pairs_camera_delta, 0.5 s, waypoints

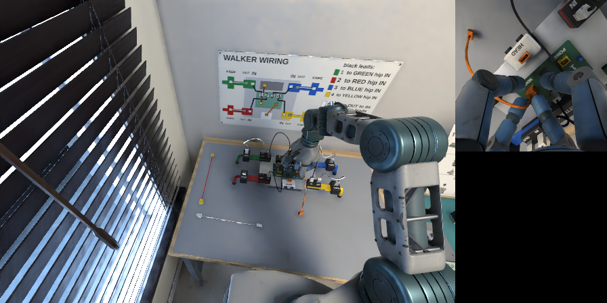R 280 73 858, -1 66 75, 14 -74 65, 19, tips 0 -24 157, 30 0 158, 0 14 157, -20 0 158. Base. Camera 806, 0 -66 -75

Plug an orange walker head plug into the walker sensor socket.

position x=-6 y=+7 z=-1 rotation rx=-0.5 ry=+0.4 rz=-0.4 thumb thumb_x=+0 thumb_y=+0 thumb_z=+0 index index_x=+0 index_y=+0 index_z=+0 middle middle_x=+0 middle_y=+0 middle_z=+1 ring ring_x=+0 ring_y=+0 ring_z=+0 | base forward=+0 left=+0 turn_left=+0.0
